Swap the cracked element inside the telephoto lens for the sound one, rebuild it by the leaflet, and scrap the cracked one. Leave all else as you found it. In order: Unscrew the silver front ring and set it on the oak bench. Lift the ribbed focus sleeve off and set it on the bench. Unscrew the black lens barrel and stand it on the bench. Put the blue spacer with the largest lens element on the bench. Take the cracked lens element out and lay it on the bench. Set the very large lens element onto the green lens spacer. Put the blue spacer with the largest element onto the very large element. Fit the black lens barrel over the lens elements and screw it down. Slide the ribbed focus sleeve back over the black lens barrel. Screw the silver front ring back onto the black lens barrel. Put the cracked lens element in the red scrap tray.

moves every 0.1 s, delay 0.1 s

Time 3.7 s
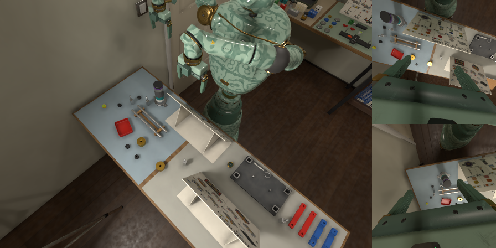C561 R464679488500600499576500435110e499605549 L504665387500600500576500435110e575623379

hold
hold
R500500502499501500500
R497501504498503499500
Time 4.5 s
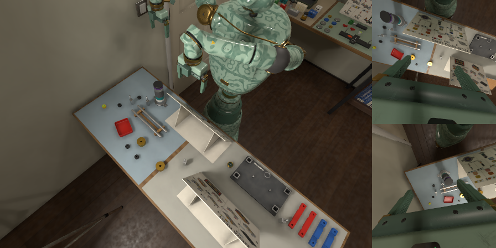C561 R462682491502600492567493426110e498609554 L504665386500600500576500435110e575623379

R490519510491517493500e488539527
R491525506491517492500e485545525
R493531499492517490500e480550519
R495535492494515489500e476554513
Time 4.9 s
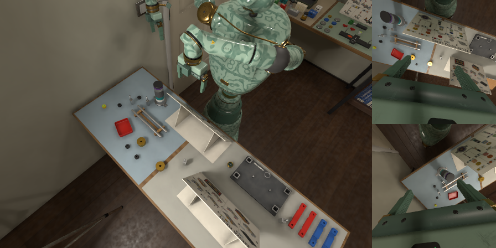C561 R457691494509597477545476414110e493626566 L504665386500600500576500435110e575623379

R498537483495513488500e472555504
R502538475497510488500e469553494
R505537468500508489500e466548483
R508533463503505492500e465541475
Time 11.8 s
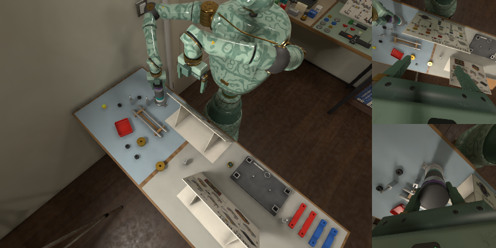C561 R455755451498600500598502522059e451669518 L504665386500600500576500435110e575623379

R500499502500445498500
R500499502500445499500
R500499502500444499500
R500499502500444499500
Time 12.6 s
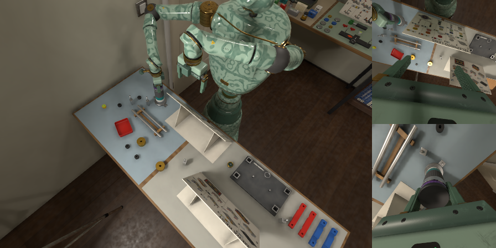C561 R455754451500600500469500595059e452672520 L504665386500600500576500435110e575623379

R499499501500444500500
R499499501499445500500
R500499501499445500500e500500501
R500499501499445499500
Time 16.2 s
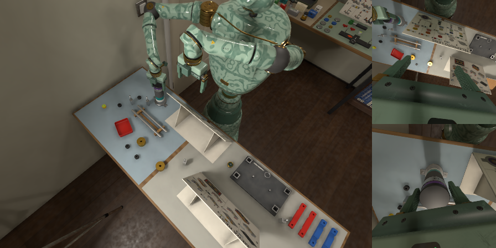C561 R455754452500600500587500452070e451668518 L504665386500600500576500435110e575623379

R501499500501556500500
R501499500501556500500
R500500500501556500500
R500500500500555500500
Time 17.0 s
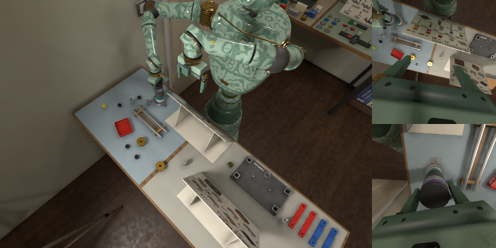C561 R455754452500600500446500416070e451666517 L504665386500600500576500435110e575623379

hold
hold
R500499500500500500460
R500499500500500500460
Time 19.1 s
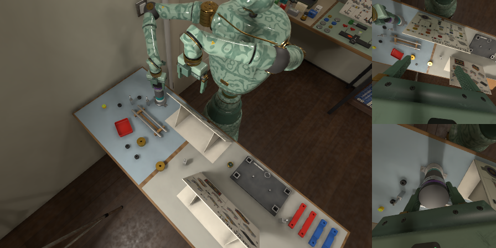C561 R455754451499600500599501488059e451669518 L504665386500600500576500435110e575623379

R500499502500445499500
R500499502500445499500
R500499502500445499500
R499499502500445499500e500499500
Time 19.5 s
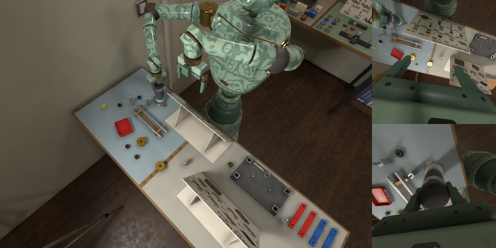C561 R456754451499600500576501565059e452670519 L504665386500600500576500435110e575623379

R499499502500444499500
R499499502500444500500
R499499502500445500500
R499499501500445500500
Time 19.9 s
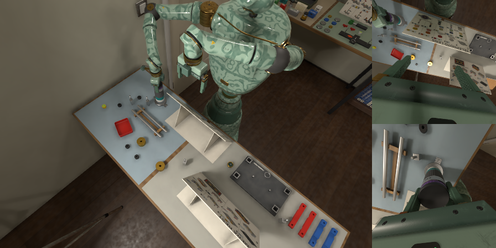C561 R456754451500600500504500600059e452671519 L504665386500600500576500435110e575623379

R499499501499445500500
R499499501499445500500
R499499501499444500500e500499501
R499499501499444500500
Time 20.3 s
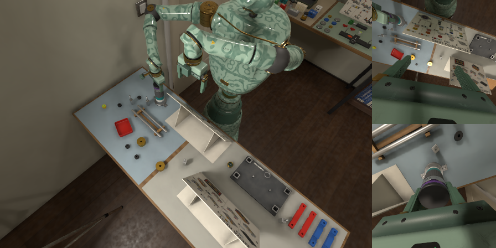C561 R456754452500600501430499572059e452673520 L504665386500600500576500435110e575623379

R499499501499445499500
R499499501499447499500
R500499501499455499500
R500499501499466499500
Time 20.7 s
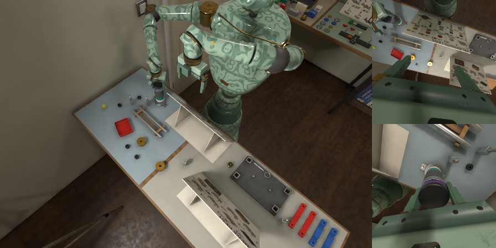C561 R455754452499600501400499498059e452673520 L504665386500600500576500435110e575623379

R500499501500482499500
R500499501500494499500
hold
hold
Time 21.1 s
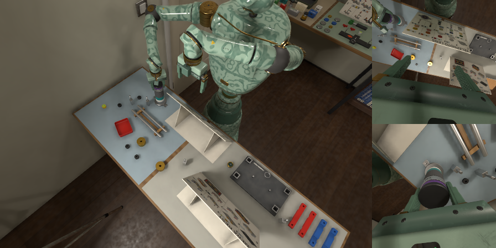C561 R455754452499600500406499467059e452674520 L504665386500600500576500435110e575623379

R500499501500501499510
hold
hold
hold
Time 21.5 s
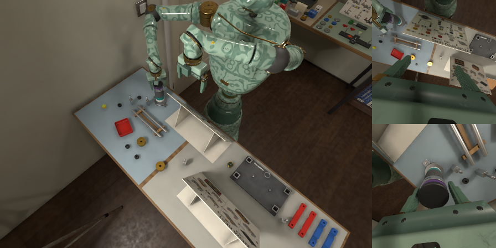C561 R455754452500600500406500467069e452674521 L504665386500600500576500435110e575623379

R501500500500502500500
R501500500500512500500
R500500500501525500500
R500499500501539500500e499495497
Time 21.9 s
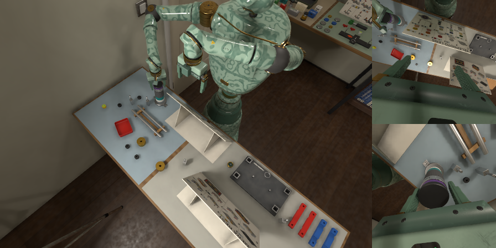C561 R455754452500600500403500474069e452674521 L504665386500600500576500435110e575623379

R501499500500550500500
R501499500500554500500
R500500500501555500500
R500500500501555500500
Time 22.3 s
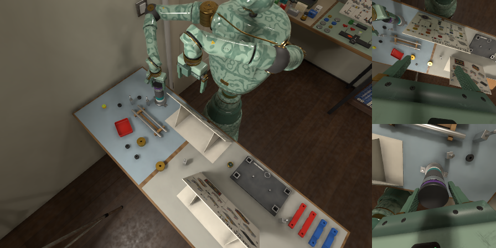C561 R455754452500600500409500541069e452672520 L504665386500600500576500435110e575623379

R500500500501555501500
R501499500501555501500e499495498
R501499500501555500500
R501499500501555500500
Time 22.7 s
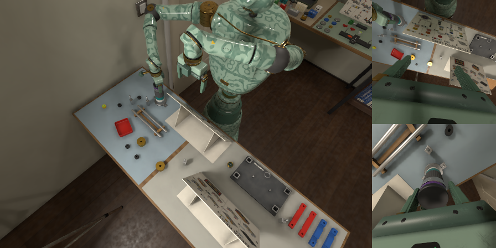C561 R455754452500600500468500595069e452672519 L504665386500600500576500435110e575623379

R500500500501554500500
R500500501500554500500
R500500501500555500500
R501499500501555500500e499494497
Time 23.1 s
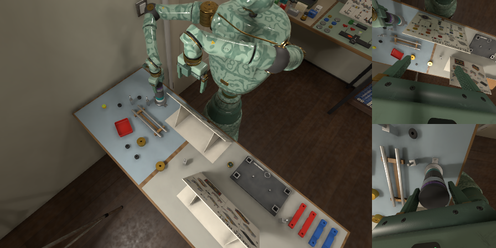C561 R455754452500600500547500588069e452671519 L504665386500600500576500435110e575623379

R501499500501555500500
R500499500501555500500
R500500500501555500500
R501500500501555500500
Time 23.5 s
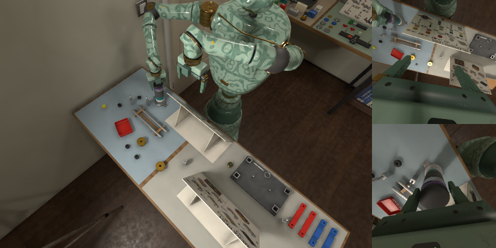C561 R455754452500600500597500525069e452669519 L504665386500600500576500435110e575623379

R501500500501555500500
R501499500501555500500
R500499500501555500500e500496499
R500499501501555500500
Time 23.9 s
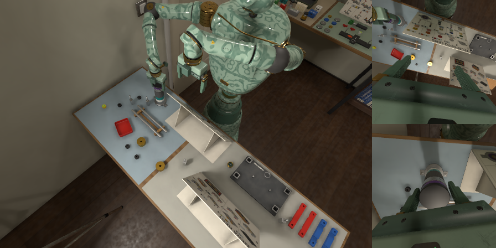C561 R455754452500600500584500446069e451669518 L504665386500600500576500435110e575623379

R500500501501555501500
R501500500501554501500e499496498
R501499499500554500500
R501499500500555500500
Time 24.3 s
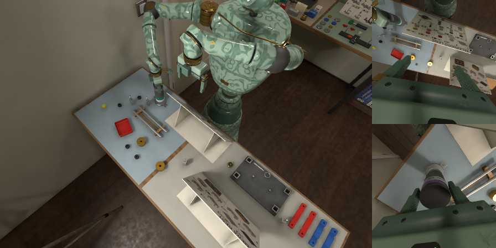C561 R455754452500600501518501402069e451667517 L504665386500600500576500435110e575623379

R501500501501554500500
R501500501501545500500
R500499500500533500500e500496498
R500499500500518500500
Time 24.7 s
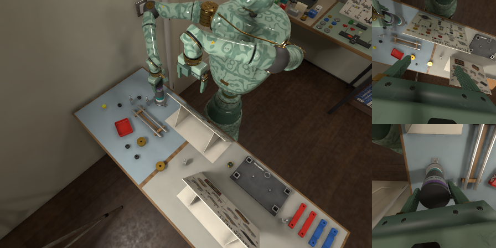C561 R455754452500600500445500416069e451666517 L504665386500600500576500435110e575623379

hold
hold
R500500500500500500460
R500500500500500500460
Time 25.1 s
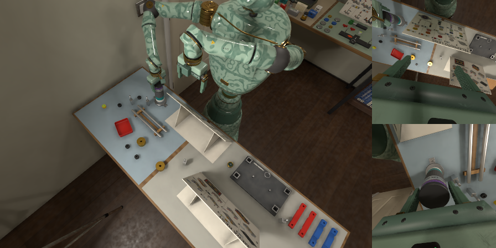C561 R455754452500600500432500426069e451665517 L504665386500600500576500435110e575623379

R501499500500500500460
R501499501500500500490
R501499501500498500490
R501499500500487500490
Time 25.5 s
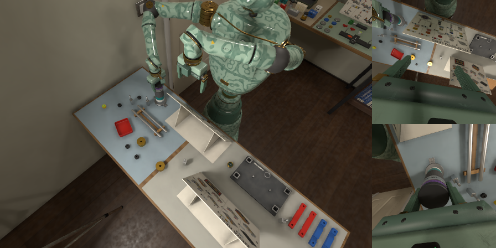C561 R455754452500600500432500426060e451665516 L504665386500600500576500435110e575623379

R501499500499474500500
R501499501499461500500
R501499501499450500500
R501499501499445500500
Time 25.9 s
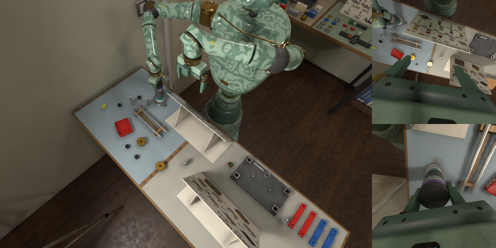C561 R455754452500600501471501404060e451666517 L504665386500600500576500435110e575623379

R501499501498445500500
R501499501498445499500e500500502
R501499501499445499500
R501499501499445499500
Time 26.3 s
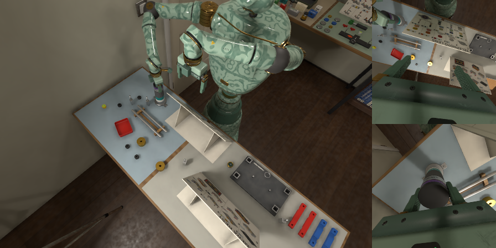C561 R455754451499600501551501414060e451667517 L504665386500600500576500435110e575623379

R501499502498445499500
R501499502498445499500
R501499502499445499500
R500500502500445499500
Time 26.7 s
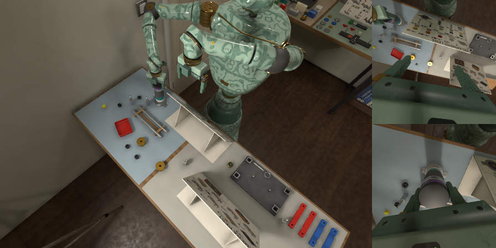C561 R455754451499600500598501478059e451669518 L504665386500600500576500435110e575623379

R500500502500445499500e500499502
R500500503500445499500
R500499502500444499500
R500499502500445499500
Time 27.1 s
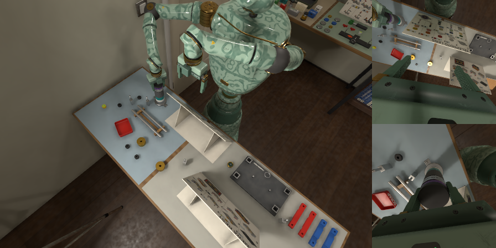C561 R456754451499600500583501556059e451669518 L504665386500600500576500435110e575623379

R499499502500445499500
R499499502500445499500
R499499502500445500500
R499499502500445500500e500499500
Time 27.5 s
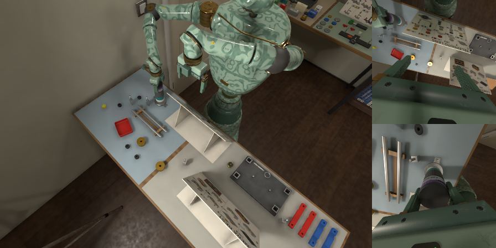C561 R456754451500600500515500599059e452671519 L504665386500600500576500435110e575623379

R499499501500445500500
R499499501499445500500
R499499501499444500500
R499499501499445500500
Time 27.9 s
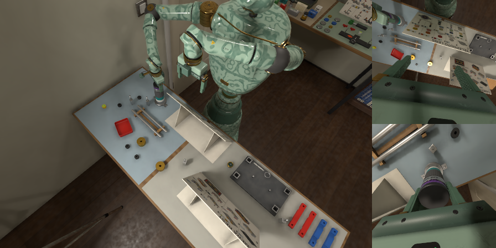C561 R456754452500600501438500578059e452672520 L504665386500600500576500435110e575623379

R499499501499445500500
R499499500499445499500e500499502
R499499500499447499500
R500499500499455499500
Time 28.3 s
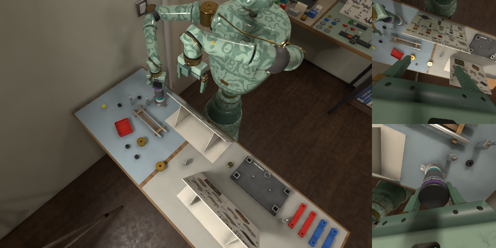C561 R455754452499600501400499507059e452673520 L504665386500600500576500435110e575623379

R500499500499467499500
R500499500499482499500
hold
R500499501500499499500
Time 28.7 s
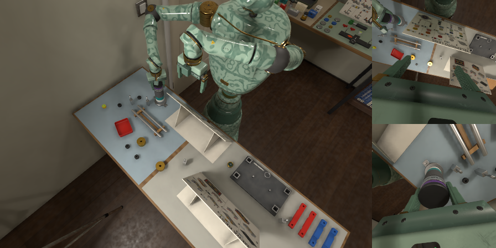C561 R455754452499600500406499467059e452673520 L504665386500600500576500435110e575623379

hold
hold
R500499500500500499510
hold
hold
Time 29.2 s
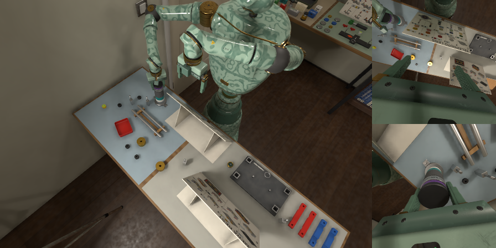C561 R455754452499600500406499467069e452673520 L504665386500600500576500435110e575623379

hold
R501500500500502500500
R501500501500513500500
R501500501500526500500
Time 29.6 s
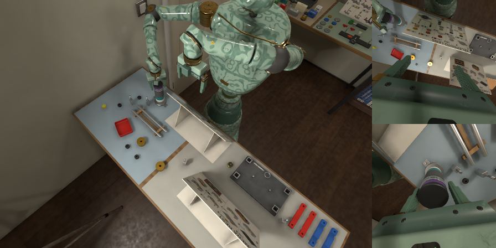C561 R455754452500600500405500468069e452673520 L504665386500600500576500435110e575623379

R500500500500539500500
R500499500501549500500
R501499500501554500500e499495497
R501499500501555500500
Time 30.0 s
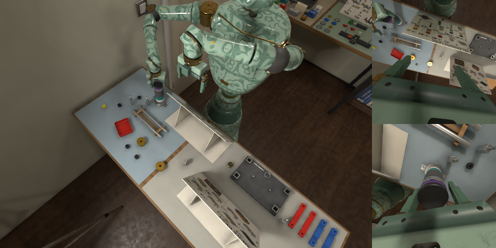C561 R455754452500600500402500521069e452673520 L504665386500600500576500435110e575623379

R501500500501555500500
R500500501501555500500
R500500501501555501500
R501499500501555501500
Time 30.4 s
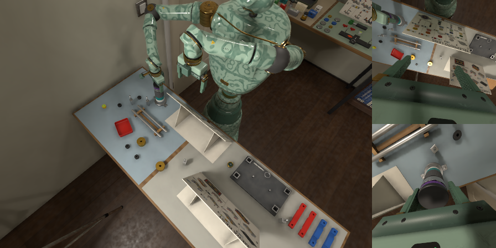C561 R455754452500600500449500586069e452672520 L504665386500600500576500435110e575623379

R501499500500554500500e500496498
R500500500500554500500
R500500500501555500500
R501500500501555500500
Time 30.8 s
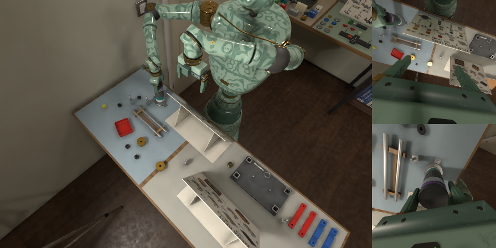C561 R455754452500600500528500596069e452671519 L504665386500600500576500435110e575623379

R500499500501555500500
R501499501501555500500e499495498
R501500501501555500500
R500499500501555500500
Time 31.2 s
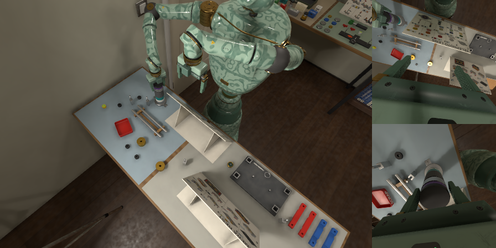C561 R455754452500600500590500544069e452670519 L504665386500600500576500435110e575623379

R500499500501555500500
R501500500501554500500
R501500500501554500500
R500499500501555501500e499495497
